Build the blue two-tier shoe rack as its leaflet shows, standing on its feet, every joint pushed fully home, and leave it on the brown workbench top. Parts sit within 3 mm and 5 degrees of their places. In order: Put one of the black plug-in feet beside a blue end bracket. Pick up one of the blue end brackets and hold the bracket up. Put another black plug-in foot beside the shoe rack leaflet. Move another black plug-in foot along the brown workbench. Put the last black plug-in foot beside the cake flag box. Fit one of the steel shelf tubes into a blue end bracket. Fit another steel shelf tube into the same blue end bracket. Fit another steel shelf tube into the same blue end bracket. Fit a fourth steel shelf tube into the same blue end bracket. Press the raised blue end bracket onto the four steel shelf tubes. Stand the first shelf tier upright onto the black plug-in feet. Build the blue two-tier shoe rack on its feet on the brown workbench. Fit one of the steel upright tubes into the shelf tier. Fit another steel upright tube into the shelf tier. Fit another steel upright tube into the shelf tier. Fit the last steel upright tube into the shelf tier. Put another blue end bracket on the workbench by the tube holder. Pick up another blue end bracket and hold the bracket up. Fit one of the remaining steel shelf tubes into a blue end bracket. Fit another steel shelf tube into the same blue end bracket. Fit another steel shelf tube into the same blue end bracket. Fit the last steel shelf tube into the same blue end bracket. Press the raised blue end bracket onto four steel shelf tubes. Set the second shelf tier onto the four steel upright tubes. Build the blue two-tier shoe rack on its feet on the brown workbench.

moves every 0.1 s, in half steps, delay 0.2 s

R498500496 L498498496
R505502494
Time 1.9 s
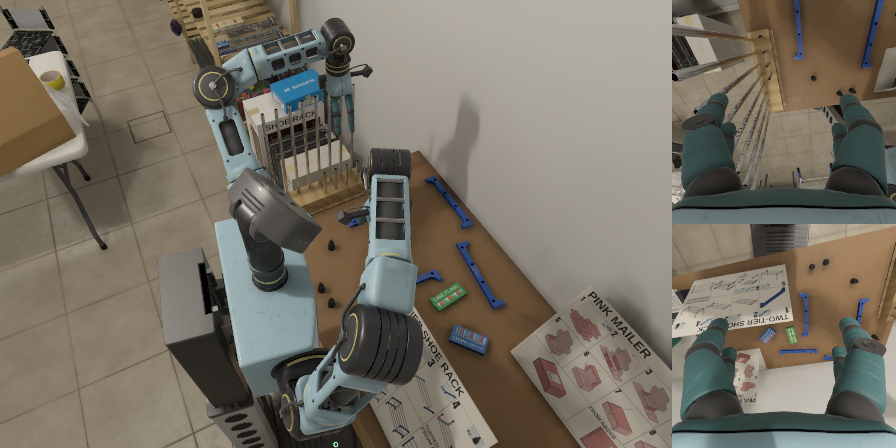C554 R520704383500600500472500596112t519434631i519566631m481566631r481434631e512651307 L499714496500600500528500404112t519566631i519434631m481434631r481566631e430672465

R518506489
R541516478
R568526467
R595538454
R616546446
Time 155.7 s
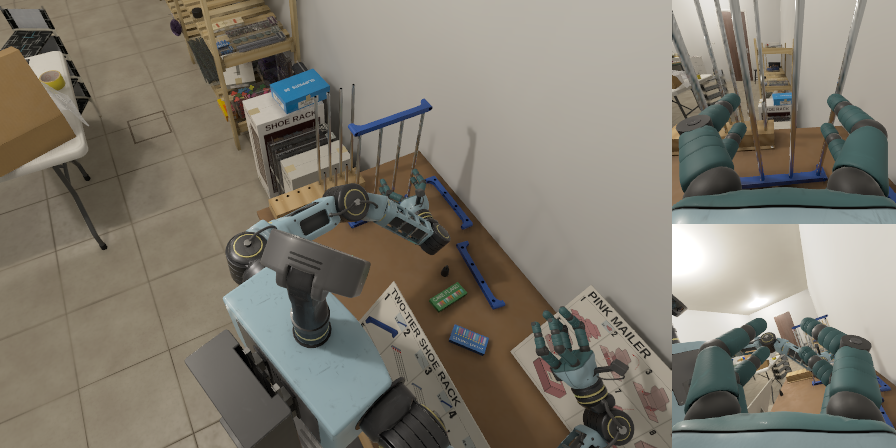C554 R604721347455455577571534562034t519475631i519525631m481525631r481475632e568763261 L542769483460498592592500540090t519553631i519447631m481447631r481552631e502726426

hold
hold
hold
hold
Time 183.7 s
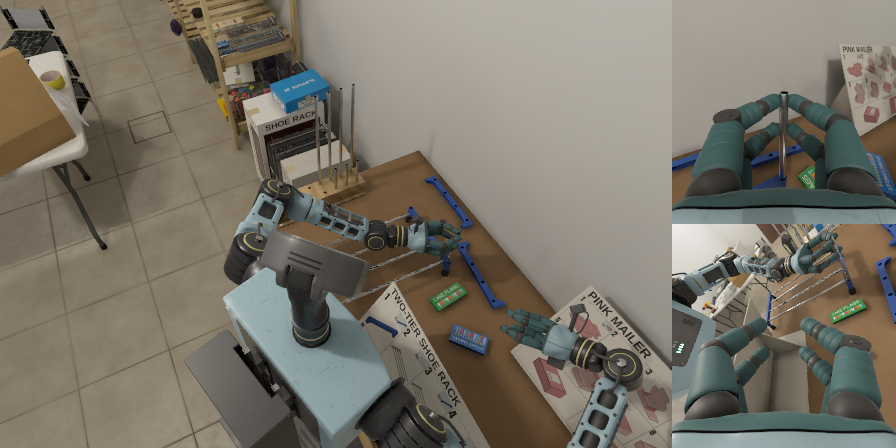C554 R596747359432538563568565535034t519475631i519525631m481525631r481475632e586743266 L580777434600500493493499400004t519510630i519490631m481489631r481509631e456744444

L497506499r500482490
hold
hold
hold
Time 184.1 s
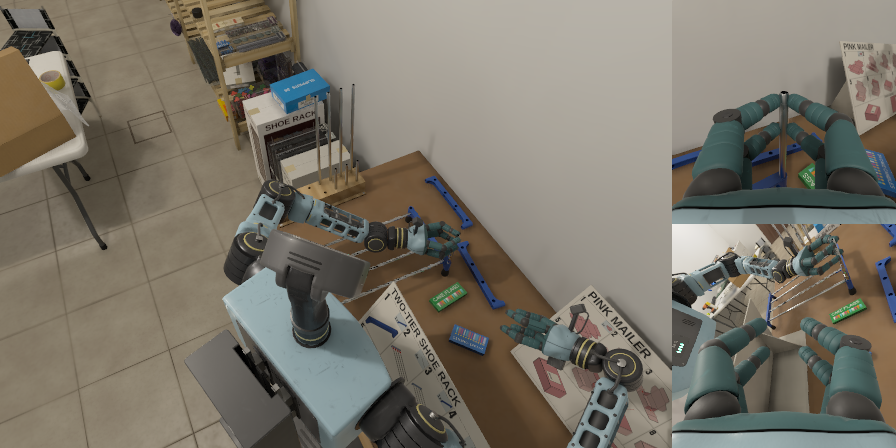C554 R596747359432538563568565535034t519475631i519525631m481525631r481475632e586743266 L580778434600500493493499400004t519510630i519490631m481489631r481510631e456744443

hold
Lt500494498i500509497m500510496r500490496
Lt499500500i500501500m500499500r500500501
Lt500502500i500498500m500498500r500502500
Lt500504500i500496500m500496500r500504500
Lt500508499i500492499m500492499r500508499
Lt500508500i500492500m500493500r500508500
Lt500505500i500495500
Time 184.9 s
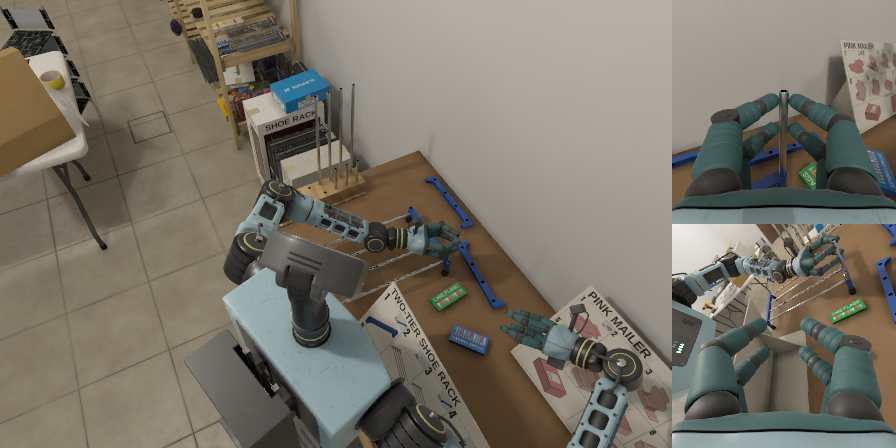C554 R596747359432538563568565535034t519475631i519525631m481525631r481475632e586743266 L580778434600500493493499400014t519515631i519485631m481485631r481514631e456745443

hold
L493498499
L485498500
L467498504
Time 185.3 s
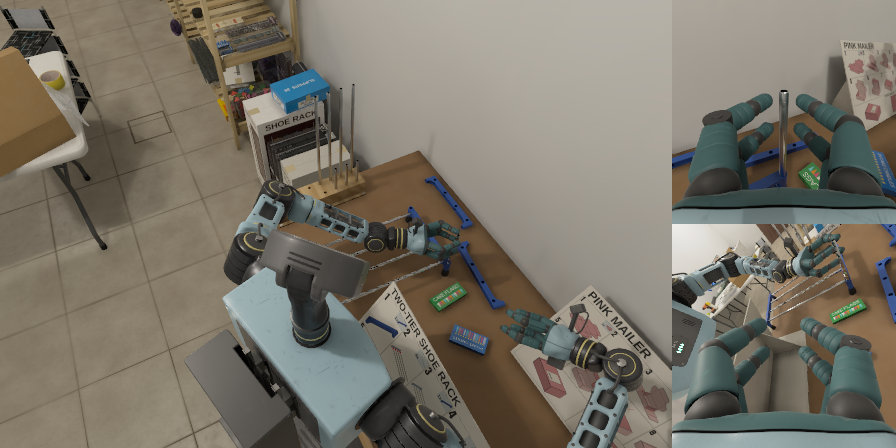C554 R596747359432538563568565535034t519475631i519525631m481525631r481475632e586743266 L580778434600500493493499400023t519520631i519480631m481480631r481520631e456744444

L447496508
L424492520500496500500
L405486537499494498500e421466508
L388484558499488498500e411456506
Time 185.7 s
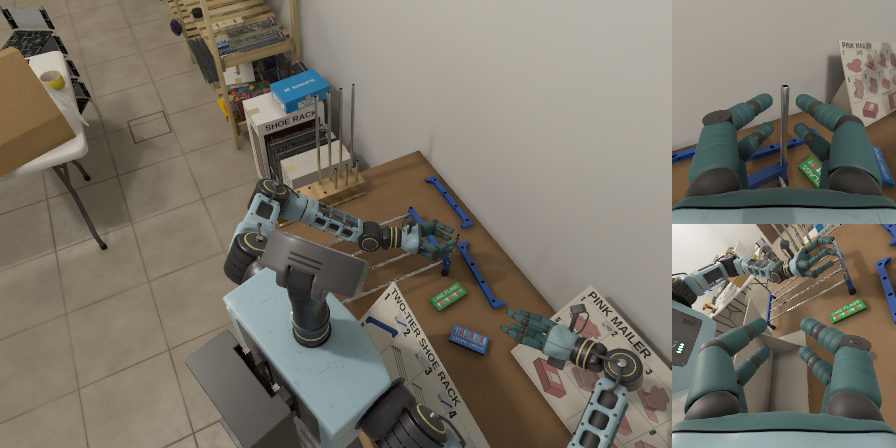C554 R597747359432537563568565535034t519475631i519525631m481525631r481475632e586743266 L573778435600501494494499400023t519520631i519480631m481480631r481520631e449743444

L379482577499482498500
L372482593498476496500
L370486602498472496500
L367494606499466498500
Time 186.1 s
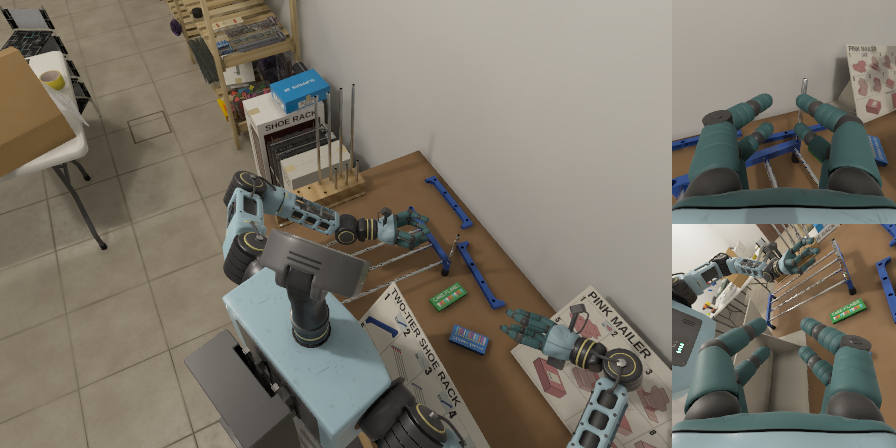C554 R596747359432537563568565535034t519475631i519525631m481525631r481475632e586743266 L552775449600500505505498400023t519520631i519480631m481480631r481520631e434735445

L365500607499462498500
L363508606499458498500
L363514606499454498500
L364524603500450500500
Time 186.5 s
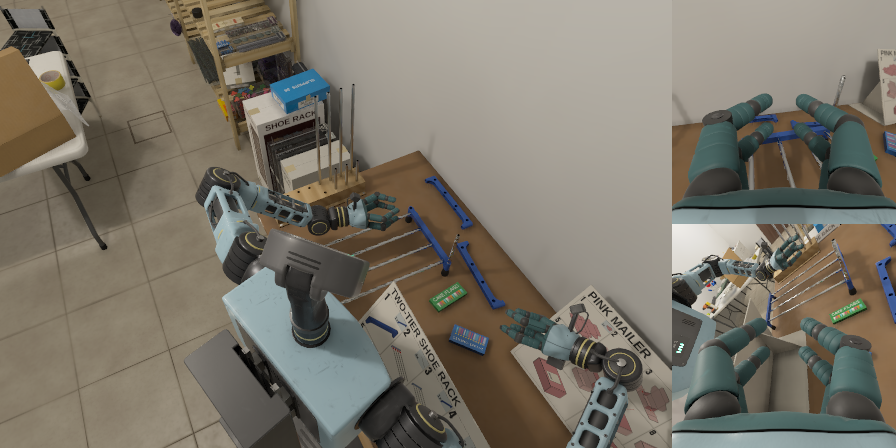C554 R596747359432538563568565535034t519475631i519525631m481525631r481475632e586743267 L533775464597499522522497403023t519520631i519480631m481480631r481520631e419728441

L365532600500446500500
L366542598501440502500
L369550594501436502500
L381556587502434504500
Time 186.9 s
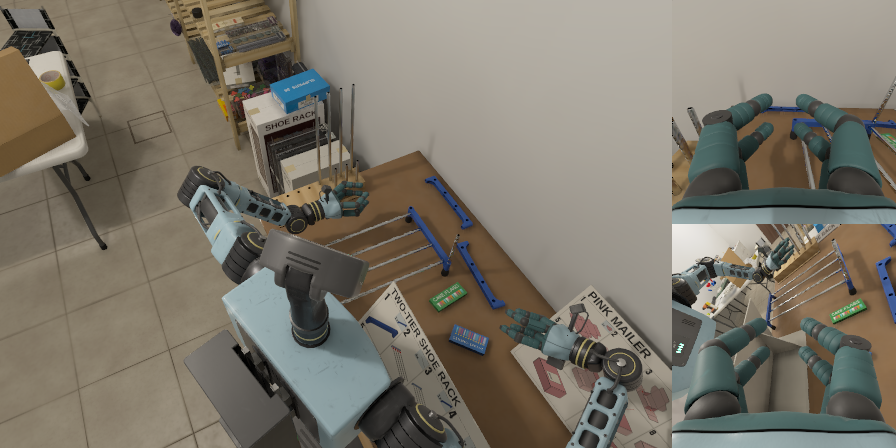C554 R596747359432538563568565535034t519475631i519525631m481525631r481475632e586743267 L508780483585500552552497415023t519520631i519480631m481480631r481520631e413724437

L397558575503436503500
L422552560502444504500
L447540543502456504500
L468528527501470502500
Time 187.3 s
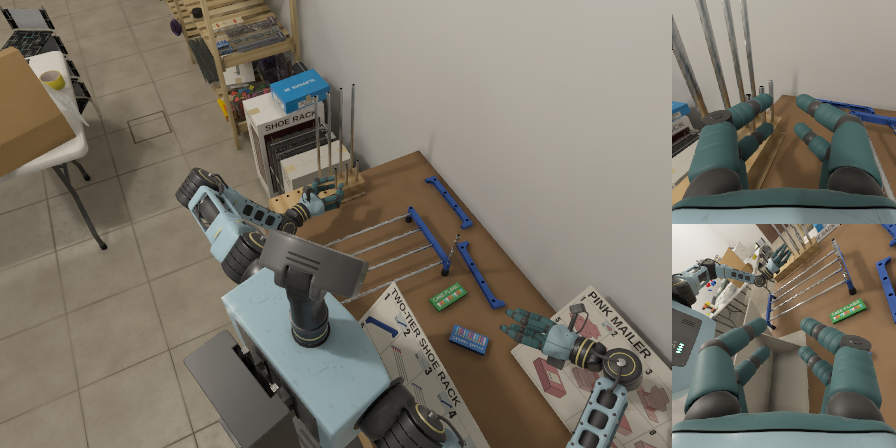C554 R596747359432538563568564535034t519475631i519525631m481525631r481475632e586743267 L493788495566500575575499434023t519520631i519480631m481480631r481520631e414727438

hold
hold
hold
hold
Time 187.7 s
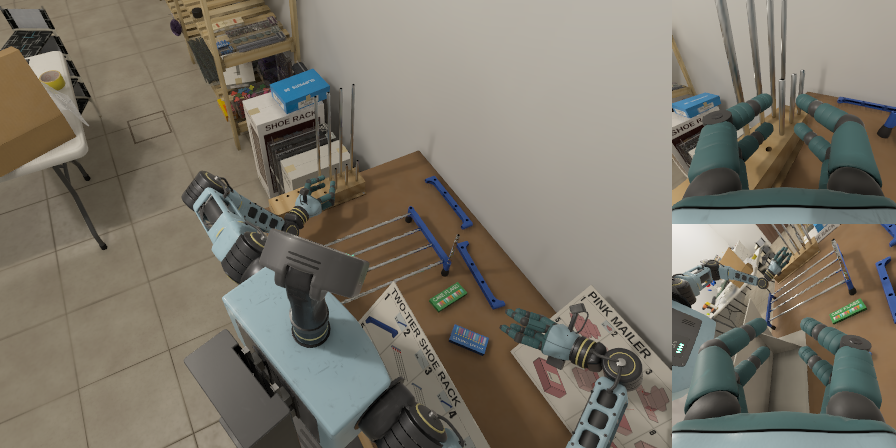C554 R596747359432538563568564535034t519475631i519525631m481525631r481475632e586743267 L489792499556500583583500444023t519520631i519480631m481480631r481520631e415730438

hold
L504498505e509496507
L508498514e515500509
L518496527501498502500e517506508
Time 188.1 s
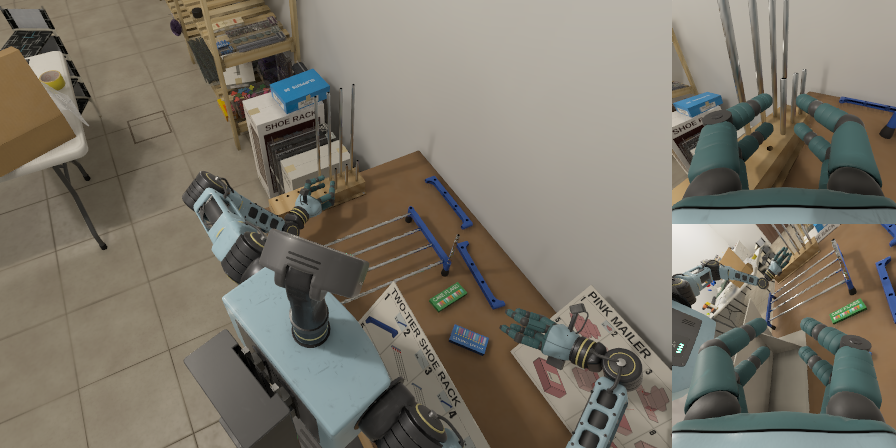C554 R596747359432538563568564535034t519475631i519525631m481525631r481475632e586743267 L489792499556500583583500444023t519520631i519480631m481480631r481520631e416730438

L522496536501498502500e518514507
L526496539e521514508
L526496539
L523496532
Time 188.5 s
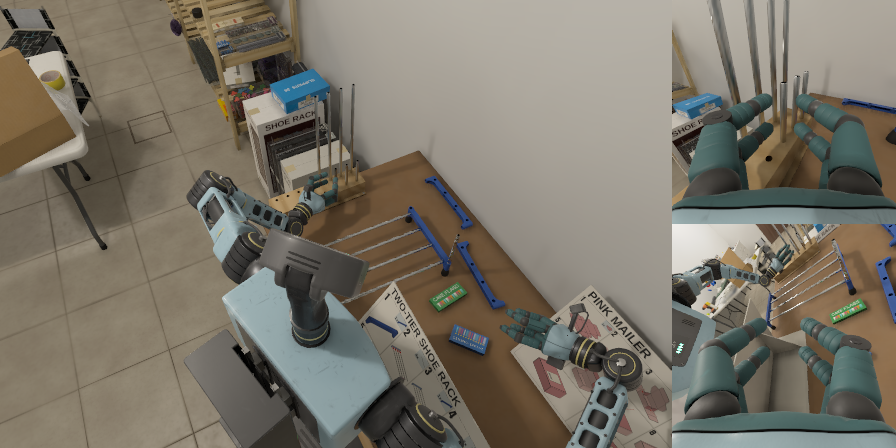C554 R596747359432538563568564535034t519475631i519525631m481525631r481475632e586743267 L493791505555500583583500445023t519520631i519480631m481480631r481520631e419731440

L516498521
hold
hold
hold
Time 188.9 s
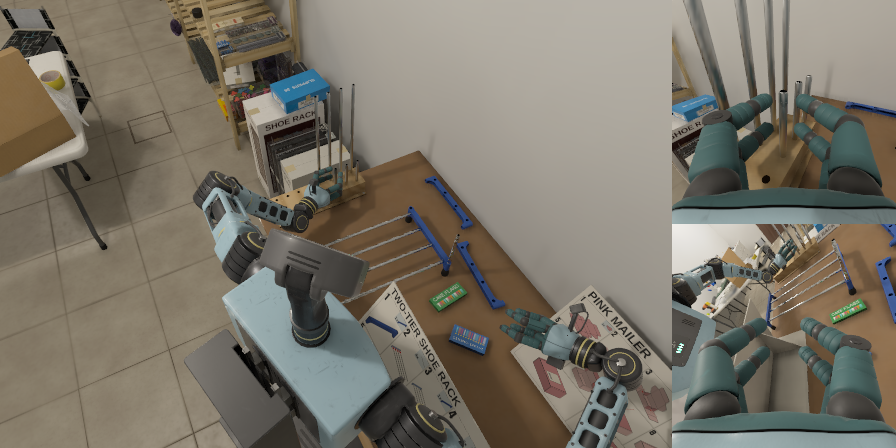C554 R596747359432538563568565535034t519475631i519525631m481525631r481475632e586743267 L496791508555500583583500445023t519520631i519480631m481480631r481520631e421733441

hold
Lt500496501i500505500m500505500r500495500
L498500501
Lt500496500i500505500m500505500r500495500
Lt500494500i500505500m500505500r500495500
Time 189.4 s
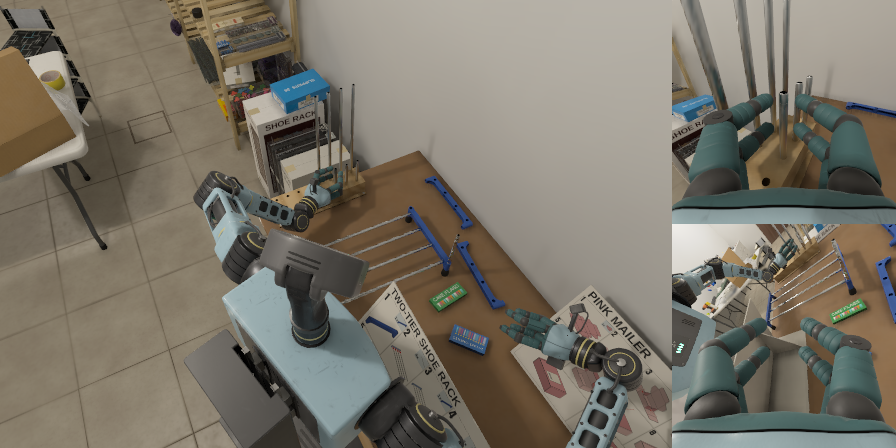C554 R596747359432538563568565535034t519475631i519525631m481525631r481475632e586743267 L496791509555500583583500445016t519517631i519484631m481484631r481516631e421733441

Lt500494500i500505500m500505500r500495500
Lt500495500i500505500m500505500r500495500
Lt500494500i500505500m500505500r500495500
Lt500497499i500504499m500503499r500497499
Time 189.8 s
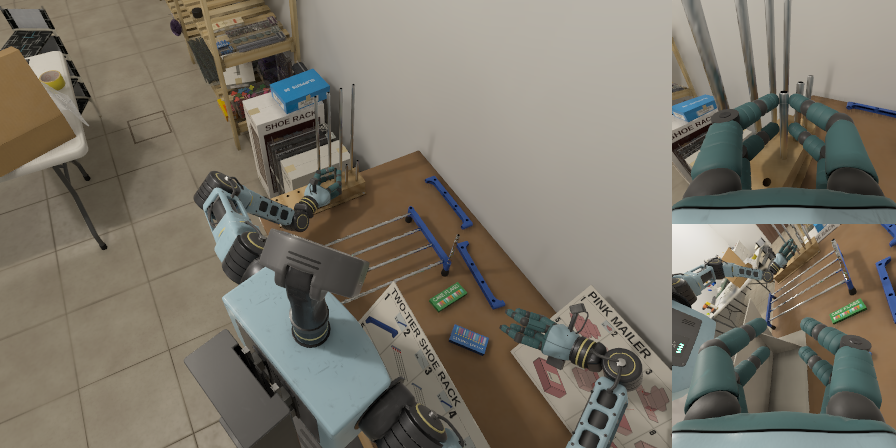C554 R596747359432538563568564535034t519475631i519525631m481525631r481475632e586743267 L496791509555500583583500445007t519511632i519488631m481488631r481512631e421733441

Lt500493496i500511495m500511495r500490495
Lt500489494i500518491m500518491r500483491
L499494498t500487493i500520489m500519489r500481490
L499484498t500488494m500519490r500482491
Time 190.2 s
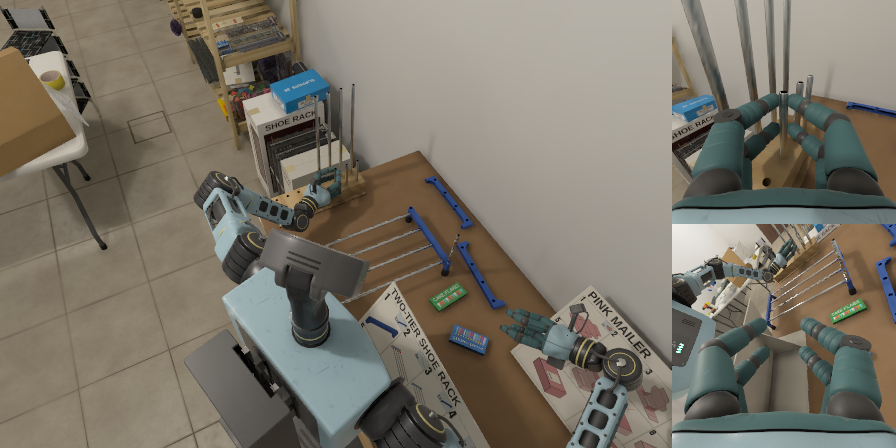C554 R596747359432538563568565535034t519475631i519525631m481525631r481475632e586743267 L496791509555500583583500445004t519510631i519489631m481490631r481510631e421733441

L499466498i500519490m500518491
L499446498t500488495
L502430495
L509416492
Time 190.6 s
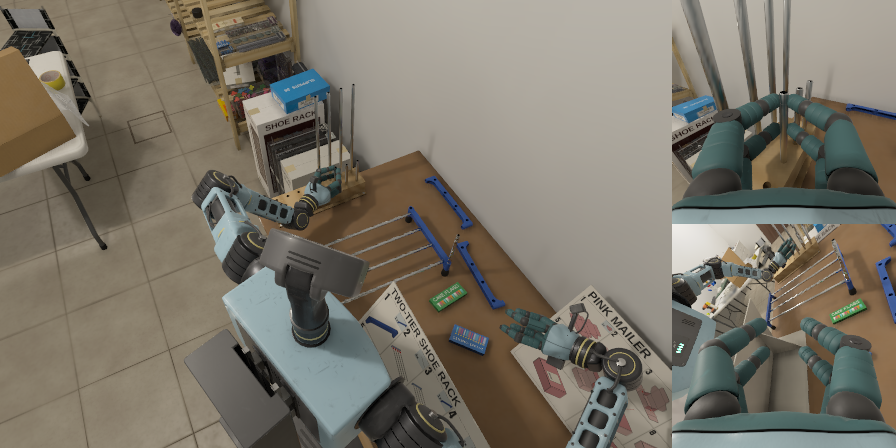C554 R596747359432538563568565535034t519475631i519525631m481525631r481475632e586743267 L496787509555500583583500445004t519510630i519490631m481490631r481510631e419730440

L525418483502502499500
L544428472504506498500
L569446459504510498500
L592464451506512498500
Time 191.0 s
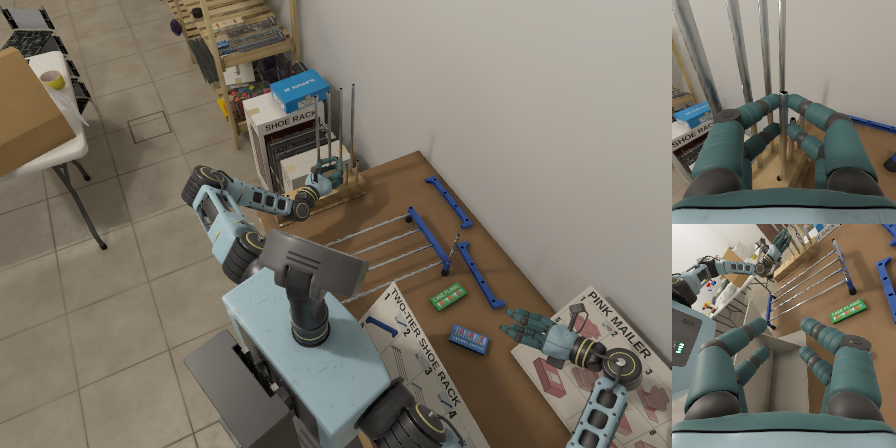C554 R596747359432538563568564535034t519475631i519525631m481525631r481475632e586743267 L501774506556500583583501444004t519510631i519490631m481489631r481510630e415725439

L609478444504514498500
L619486442504514498500
L623488442502516499500e565532524
L626490443502516499500
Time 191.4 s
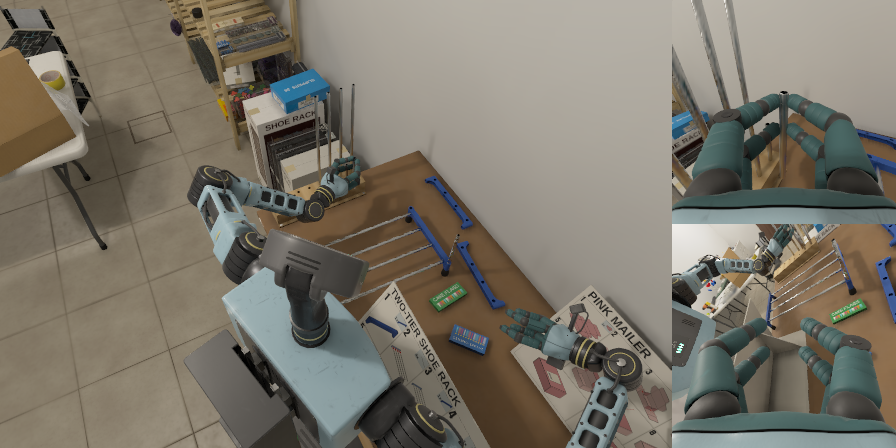C554 R596747359432538563568565535034t519475631i519525631m481525631r481475632e586743267 L516770499561498579579501439004t519510631i519490631m481489631r481510630e420728441

L627488447500518500500
L629488450498518501500
L623488457496518502500
L613488464496516502500
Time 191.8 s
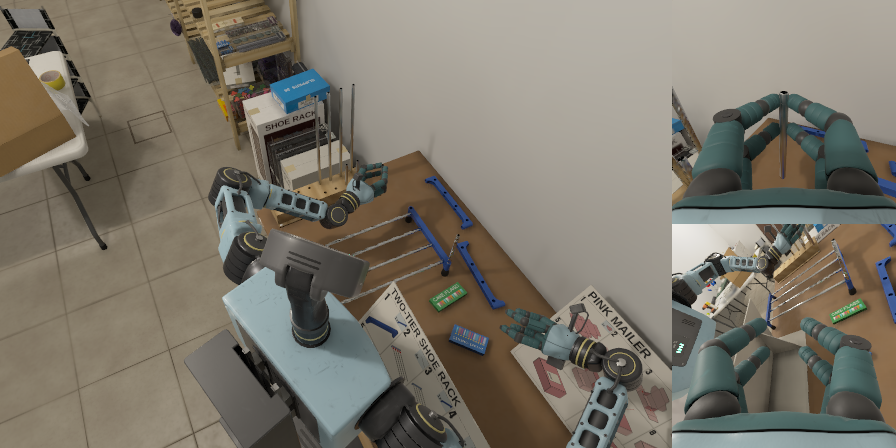C554 R596747359432538563568564535034t519475631i519525631m481525631r481475632e586743267 L537769490568498573573501432004t519510631i519490631m481489631r481510630e432734445

L593492473496514502500
L568494481496512502500
L543496488
L521496493
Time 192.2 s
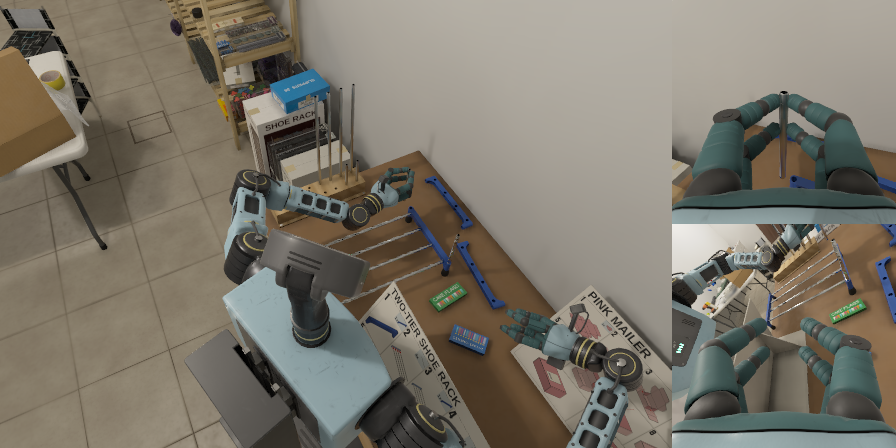C554 R597747359432538563568565535034t519475631i519525631m481525631r481475632e586743266 L555768485574500567567501426004t519510631i519490631m481489631r481510630e443737446

L507498497
hold
hold
hold
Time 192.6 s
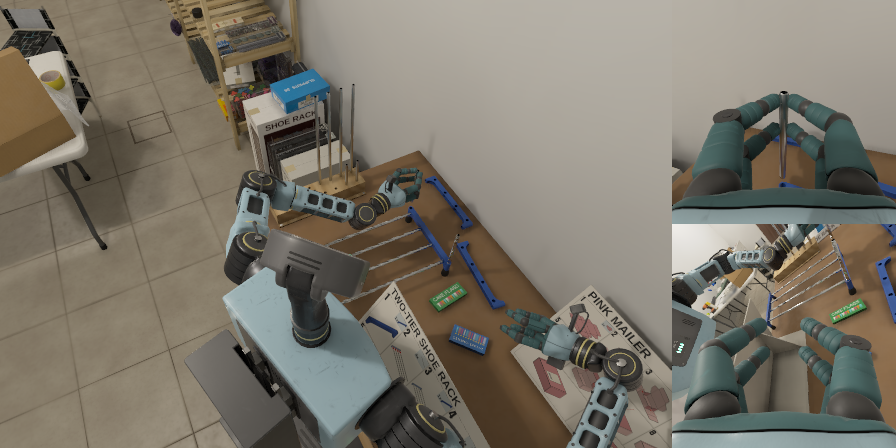C554 R596747359432538563568565535034t519475631i519525631m481525631r481475632e586743266 L557768485575500566566500425004t519510631i519490631m481489631r481510630e445738446

hold
L496500500
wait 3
L497506499
L498512501e509500500
L500522500499500498500
L500530500
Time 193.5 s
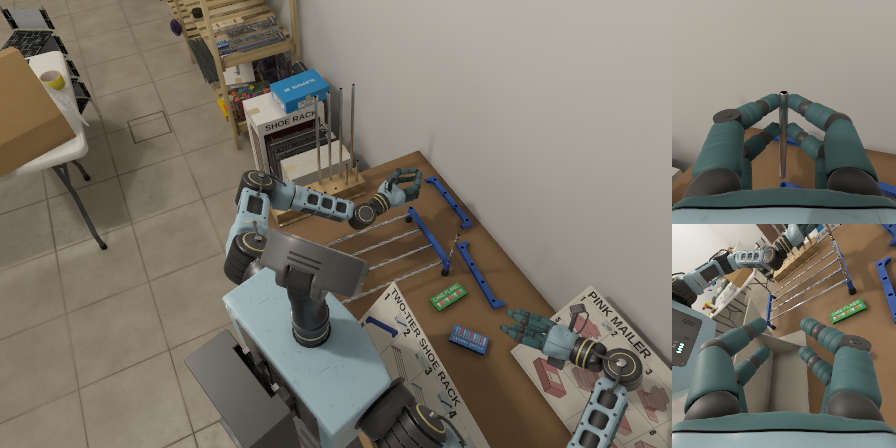C554 R596747359432538563568565535034t519475631i519525631m481525631r481475632e586743266 L556768485575500566566500425004t519510631i519490631m481489631r481510630e445738446

L501536497
L501536497
L499530498
L499524498
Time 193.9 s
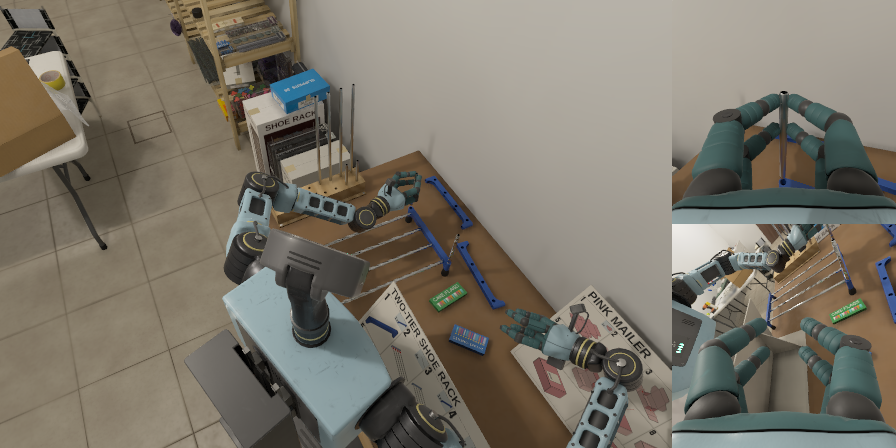C554 R596747359432538563568565535034t519475631i519525631m481525631r481475632e586743266 L557774485575500566566500425004t519510631i519490631m481489631r481510630e447740445

L497516499
L497510499m500519490r500483492
hold
hold
